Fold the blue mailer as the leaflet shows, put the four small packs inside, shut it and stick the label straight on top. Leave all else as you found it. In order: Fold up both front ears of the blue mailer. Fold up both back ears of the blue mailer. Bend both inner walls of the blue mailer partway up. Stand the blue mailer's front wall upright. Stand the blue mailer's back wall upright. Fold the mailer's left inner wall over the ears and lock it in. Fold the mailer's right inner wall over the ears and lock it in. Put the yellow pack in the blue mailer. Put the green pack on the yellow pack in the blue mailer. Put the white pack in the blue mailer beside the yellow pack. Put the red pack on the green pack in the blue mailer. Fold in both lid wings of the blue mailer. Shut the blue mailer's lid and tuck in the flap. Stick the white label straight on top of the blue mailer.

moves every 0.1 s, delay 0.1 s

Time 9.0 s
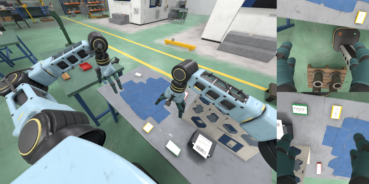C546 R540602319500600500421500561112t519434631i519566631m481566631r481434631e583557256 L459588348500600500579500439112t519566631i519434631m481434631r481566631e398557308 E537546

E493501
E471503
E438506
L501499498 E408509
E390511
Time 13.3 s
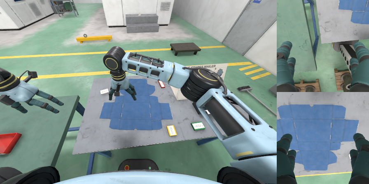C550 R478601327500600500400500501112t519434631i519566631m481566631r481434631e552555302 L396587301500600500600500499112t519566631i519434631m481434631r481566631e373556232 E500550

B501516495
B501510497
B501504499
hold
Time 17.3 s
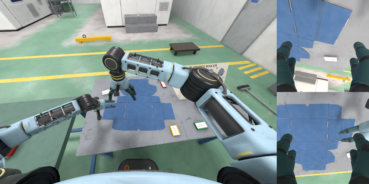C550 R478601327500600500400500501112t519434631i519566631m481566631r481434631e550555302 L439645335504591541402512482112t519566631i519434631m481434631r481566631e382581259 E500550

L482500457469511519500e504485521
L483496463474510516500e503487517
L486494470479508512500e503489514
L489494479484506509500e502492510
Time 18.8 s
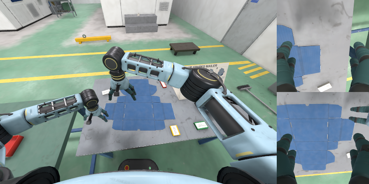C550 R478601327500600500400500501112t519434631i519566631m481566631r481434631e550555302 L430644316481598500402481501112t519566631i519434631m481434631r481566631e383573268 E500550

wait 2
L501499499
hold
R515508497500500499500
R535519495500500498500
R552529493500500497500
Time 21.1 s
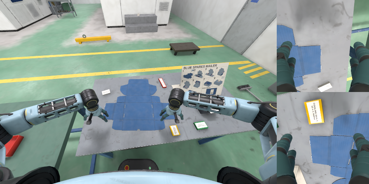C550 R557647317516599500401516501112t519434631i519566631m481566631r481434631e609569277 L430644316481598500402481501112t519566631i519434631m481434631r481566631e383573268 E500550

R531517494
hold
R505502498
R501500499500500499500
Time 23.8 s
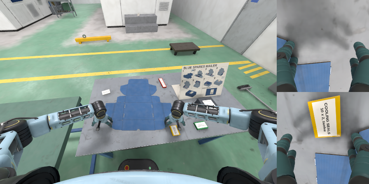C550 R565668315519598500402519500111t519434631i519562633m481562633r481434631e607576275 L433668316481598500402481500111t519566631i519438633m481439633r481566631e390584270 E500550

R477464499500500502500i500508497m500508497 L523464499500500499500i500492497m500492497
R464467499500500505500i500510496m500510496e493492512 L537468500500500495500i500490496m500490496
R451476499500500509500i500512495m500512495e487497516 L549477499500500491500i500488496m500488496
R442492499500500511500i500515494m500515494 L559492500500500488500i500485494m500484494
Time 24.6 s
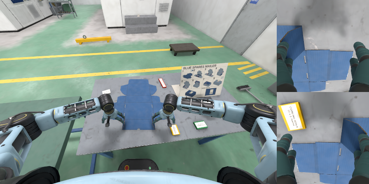C549 R542657316504600500400504501112t519434631i519575627m481575627r481434631e602576282 L457657317497600500400497500112t519566631i519425627m481425627r481566631e396585278 E500550

R468538497i500495503m500497502 L532538497i500501501m500503502
R479527495i500493504m500495503 L520528496i500504502m500509505
R488516496i500491504m500494503 Li500509504m500511505
Ri500493503m500493503 Li500510504m500511505
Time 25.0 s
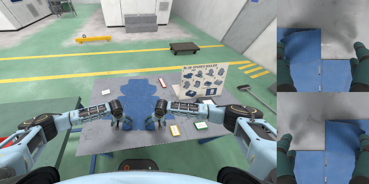C550 R531669316500600499400500500112t519434631i519573628m481574627r481434631e593583284 L468669316500600499400500500112t519566631i519424626m481425627r481566631e405592279 E500550

R500499500i500494502m500494503 L500499499m500510504
R511478500i500495502m500495502 L489479499i500505502m500508503
R524457500500500498500i500496501 L476457499500500502500i500504502
R537444501500500495500i500499501e531467493 L464443501500500505500i500502501
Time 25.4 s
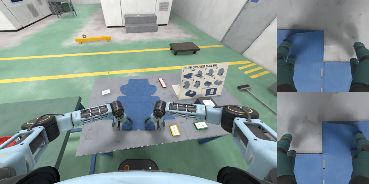C550 R530669315500600500400500500112t519434631i519567631m481568631r481434631e593583284 L468669316500600500400500500112t519566631i519432630m481435631r481566631e405592278 E500550

R544443504501500491500 L456442505500500509500
R547456520503501490500i500501500 L453456520503500510500m500498499
R547473537506501491500 L453474537506500509500m500496499
R545490554509501493500 L455490553509500507500e494484505
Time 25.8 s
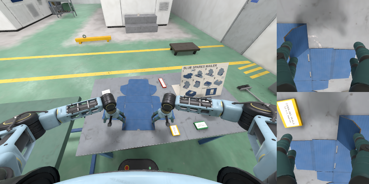C550 R543652318506600501400506500112t519434631i519566632m481566631r481434631e603573282 L456653318494600501400494500112t519566631i519434631m481438632r481566631e396584278 E500550

R542501563512501494500 L458501563512499506500
R537509568515501495500 L463509568515499505500
R533515570517501496500 L467514570517499505500
R529518571519501496500 L470518571519499504500
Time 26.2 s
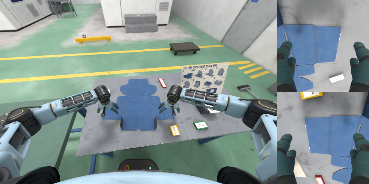C550 R556651336513598512401513503112t519434631i519566632m481566631r481434631e603571282 L443651336487598512401487498112t519566631i519434631m481434631r481566631e395580279 E500550

R527521572520500496500e478511513 L472521571520500504500
R525522572521500496500e473513515 L473522572521500503500
R524521569521500497500e470515515 L475521568520500503500
R517515549516500498500 L482515549516500503500
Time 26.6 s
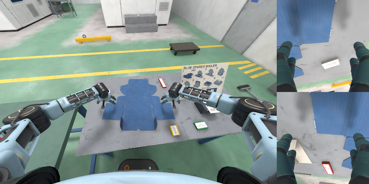C550 R565657359517594531401516506112t519434631i519566632m481566631r481434631e597574286 L434658360483594530401484494112t519566631i519434631m481434631r481566631e401583283 E500550

R510508527 L490508527510500502500
hold
hold
hold
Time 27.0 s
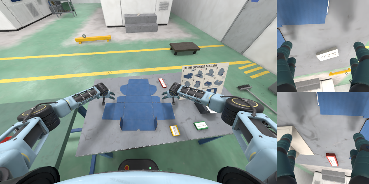C550 R570661372519589542402517509112t519434631i519566632m481566631r481434631e592577288 L429662372481589542402483492112t519566631i519434631m481434631r481566631e406585285 E500550

hold
hold
hold
R498509499 L502509500
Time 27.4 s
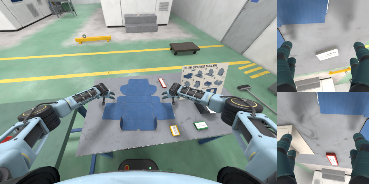C550 R570661372519588543402517509112t519434631i519566632m481566631r481434631e591577288 L429662373481588543402483492112t519566631i519434631m481434631r481566631e406585285 E500550

R496518499 L504518500
R495522499 L504522500
R495520499 L504520500
R495513499 L505513499
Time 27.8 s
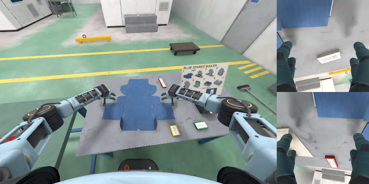C550 R569666373519588543402517509112t519434631i519566632m481566631r481434631e589580289 L430666373481588543402483492112t519566631i519434631m481434631r481566631e409587286 E500550

R493507499 L507507498
R492502499 L508503498
R492500499 L509502499i500498500
R494496500i500501499 L507497500
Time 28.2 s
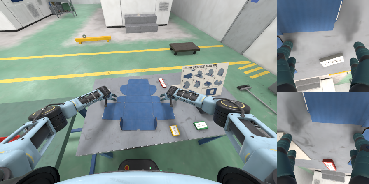C550 R567669373519588543402516509112t519434631i519565632m481566631r481434631e586582290 L432669374482588543402484492112t519566631i519436631m481434631r481566631e412588287 E500550

R495490500 L505491500
R495481500i500504498 L506484500i500494498
R493474499 L507475499i500493497
R486467498i500508497 L514467498i500492497
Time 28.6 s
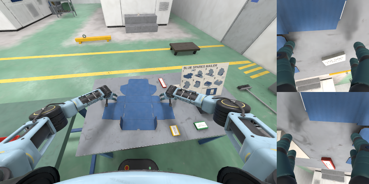C550 R566667373519588543402517509111t519434631i519561633m481566631r481434631e587581289 L433667373481589543402483492111t519566631i519439633m481434631r481566631e412587286 E500550

R478463498500500501500i500509497 L523462498500501499500i500491496e497486507
R464467499500499504500i500511496 L536466500500502496500i500489495
R451475501500497508500i500514495e488492510 L548475501500503492500i500486494
R442490502500495510500i500517493e480500510 L558490502500504489500i500482493
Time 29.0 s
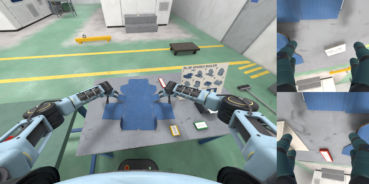C550 R560656373518588543402516509106t519434631i519556634m481566631r481434631e589577290 L439657374482588543402483493106t519566631i519444634m481434631r481566631e409584288 E500550

R438506503500494511500i500523492e472507510 L562506503500505488500i500475491
R445519503500495510500i500513494 L556518504500505490500i500485493
R451528501500496509500 L549528501500505491500
R460535498500497507500i500504498 L540535498i500495498
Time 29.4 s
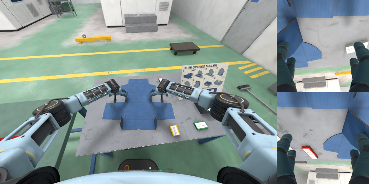C550 R542656374506590544400506503112t519434631i519572629m481566631r481434631e582578293 L457656374494590543400495498112t519566631i519428628m481433631r481566631e417585290 E500550

R468537498i500501499 L531537498i500499500
R480529498i500498501 L520528498i500502501
R489517498i500496502 L511517498i500504502
Ri500495503 Li500505503
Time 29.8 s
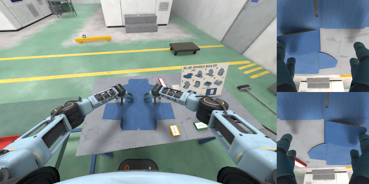C550 R531667374500590543400500501112t519434631i519574627m481566631r481434631e570584293 L468667375500590543400500500112t519566631i519425627m481434631r481566631e428590291 E500550

R500498498i500494503 L500498498i500506503
R509477498i500494503 L491477499i500506503
R518455498i500494502 L482456499i500507503
R529443495499500499500i500495502e545471501 L472443495499500501500i500506502
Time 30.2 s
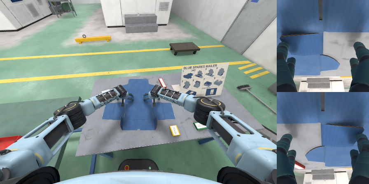C550 R530667374500590544400499501112t519434631i519569630m481566631r481434631e570584293 L469668374500590543400500501112t519566631i519430629m481434631r481566631e428590291 E500550

R537443489497501498500i500496501 L463443489497499502500i500507502
R545457475491502495500i500499500 L455457475492498504500
R551474462486503493500i500501500 L449473463486497507500i500501500e458481489
R556491456483503492500 L444490456483497508500i500498500
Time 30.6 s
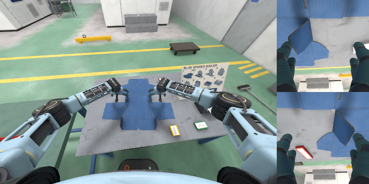C550 R541650371502591541400501501112t519434631i519565632m481566631r481434631e586575292 L459651372498591541400498500112t519566631i519436632m481434631r481566631e413584290 E500550

R560502456482502492500 L440502456482498508500
R564513461482502493500 L436512461483498507500
R567520466483501494500 L432519466484499506500
R569525470484501494500 L430524470484499506500
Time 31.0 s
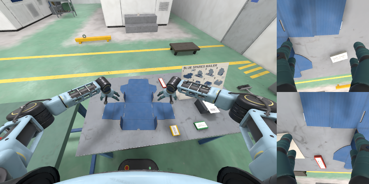C550 R559649358510596525401510503112t519434631i519566631m481566631r481434631e597572287 L440650359490596524401490498112t519566631i519434631m481434631r481566631e401580285 E500550

R570527473485501495500e514501487 L430526472485499505500
R570528473486501495500 L430527473485499505500
R567526475487501495500 L433526475487499505500
R549519481 L451519481490499504500
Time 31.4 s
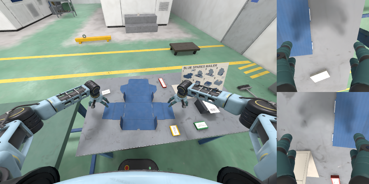C550 R581658349516598508401516502112t519434631i519566631m481566631r481434631e603572281 L418658350484598508401484500112t519566631i519434631m481434631r481566631e395580279 E500550

L472510488
R511503494498500499500
R504500498
L499500498500500500500
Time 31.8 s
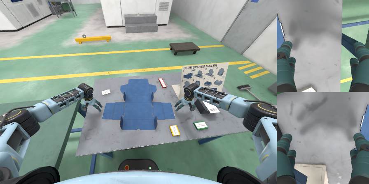C550 R593663344518598501402518501112t519434631i519566631m481566631r481434631e605573279 L406663345481598500402481500112t519566631i519434631m481434631r481566631e393580278 E500550

hold
R499501499 L501501499
R498509500 L502509500
R496518501 L504518501
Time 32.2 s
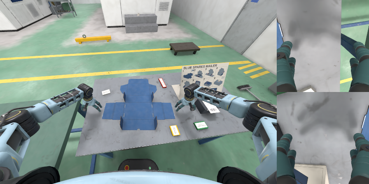C550 R593663344519598500402519501112t519434631i519566631m481566631r481434631e604573279 L406664345481598500402481500112t519566631i519434631m481434631r481566631e393580277 E500550

R496522502 L505522501
R496520501 L505520501
R495513500 L505513500
R493507499 L507507499
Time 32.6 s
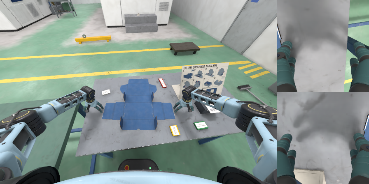C550 R592670345519598500402519501112t519434631i519566631m481566631r481434631e601577281 L407670346481598499402481500112t519566631i519434631m481434631r481566631e397583279 E500550

R492502498 L508502498
R491500499 L509501498
R493495499i500500499 L507497499i500499499m500499499
R494490500 L506491499
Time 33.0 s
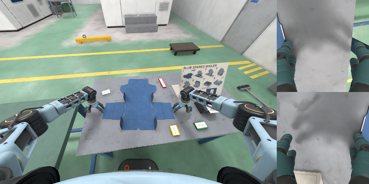C550 R590671345519598500402519501112t519434631i519565632m481565632r481434631e600578282 L409670346482598500402482500112t519566631i519435632m481435632r481566631e398584280 E500550

R495482500i500503498 L506483499
R494476499m500504498 L507476499i500495498m500495498
R490471498i500506498m500506498 L510471499e493487502
R485468498i500507498e505485503 L515468499i500493497m500493497
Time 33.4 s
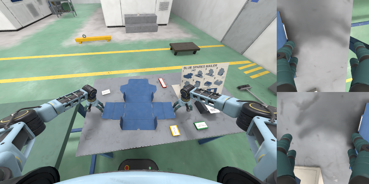C550 R588665345519598500402519501111t519434631i519561632m481561633r481434631e601576281 L410666345480598500402480500111t519566631i519438633m481438632r481566631e396583279 E500550

R479469499i500509497m500509497 L522469499i500492497m500492497
R473471500i500510496m500510496 L527471500i500490496m500490496
R469476499i500512496m500512496 L532476500i500488495m500488495
R468482499i500513495m500513495 L533482500i500487495m500487495
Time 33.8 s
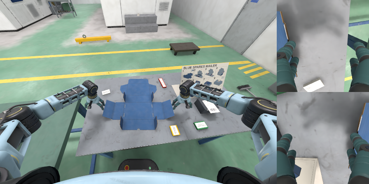C550 R583656345519598500402519501109t519434631i519560633m481560633r481434631e603571282 L416656346480598500402480500109t519566631i519440633m481440633r481566631e395579280 E500550

R475490499i500514494m500514494 L526490500i500485494m500485494
Ri500514494m500514494 L517497500i500484494m500484494
Ri500511495m500511495 Li500485494m500485494
hold
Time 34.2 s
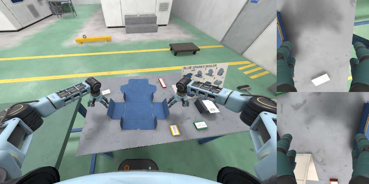C550 R576651346517598501402517501112t519434631i519571629m481571629r481434631e602570284 L423651347483598500402483500112t519566631i519431630m481431630r481566631e396578283 E500550

Ri500502499m500502499
Ri500499501m500499500 Li500501500m500501500
Ri500496503m500496502 Li500504502m500504502
Ri500494503m500494502 Li500507504m500507504
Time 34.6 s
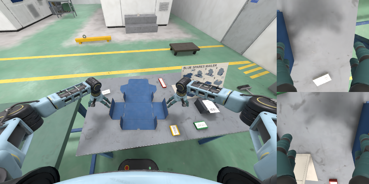C550 R575651346517599500401517501112t519434631i519575627m481575627r481434631e602570284 L424652346483599500401483501112t519566631i519423626m481423626r481566631e396578282 E500550

Ri500493503m500493503 Li500509504m500508504
Ri500493503m500494503 Li500510505m500510505
Ri500493503m500496502 Li500510504m500510504
Li500509504m500509504
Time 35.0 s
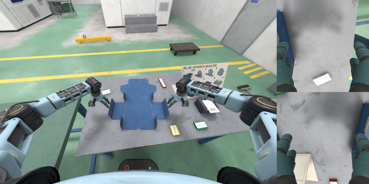C550 R575651346517599500401517501112t519434631i519568630m481568630r481434631e602570284 L424651346483599500401483501112t519566631i519430629m481430629r481566631e396578282 E500550

Ri500496502m500499501
R500502499i500499500 L500503499t500494500i500508501m500508501r500494500
R501492499500500500500i500502499m500499500 L499497499500500502500t500488500i500510499m500510499r500488500
R499483500500500502500i500504498 L499490499500500500500t500488500r500488500
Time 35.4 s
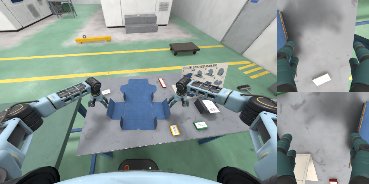C550 R575651346517599500401517501110t519434631i519560633m481566631r481434631e602570284 L423651346483599500401483500105t519563631i519441633m481442633r481563631e396578282 E500550

R482480500500500504500i500505498 L504484495500500498500t500489499i500507498m500507498r500489499
R460484499500500505500 L513483488500500496500t500489500i500509499m500509499r500489500
R441493499500500505500 L524488481500500495500t500488500i500510500m500510500r500489500
R431500501500500505500e468507522 L533494478500500495500t500489500i500511500m500511500r500488500
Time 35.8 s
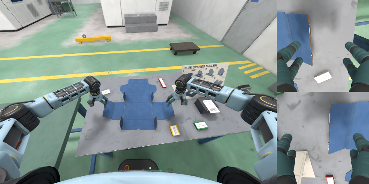C550 R568646345513599500401513501112t519434631i519565631m481566631r481434631e602569283 L425647344485599500401485501080t519548631i519451631m481451631r481549631e394577280 E500550

R427504502500500505500e462508524 L538499475500500495500t500496500i500506500m500506500r500493500
R426506502500500505500e459510522 L542502472500500495500t500484498i500525497m500525497r500475497
R426506501500500505500e456510521 L543503469t500497500i500504500m500504500r500496500
R426506500500500505500e453510519 L544504468499500496500t500484498i500523496m500523496r500477496
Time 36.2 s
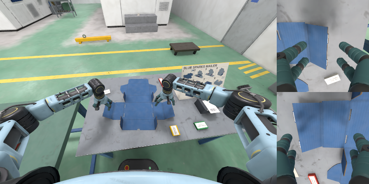C550 R546648346508600500400508501112t519434631i519566631m481566631r481434631e592571290 L438647336490600500400490501051t519534631i519467631m481467631r481533631e393578279 E500550

R426505501501499505500 L544504468499500495500t500506501i500493501m500492501r500508501
R427506501501499505500 L543505469499500495500i500492500m500492500
R432510501501500505500 L543505469500500495500t500509501
R440517500500500504500 L543505469500500496500
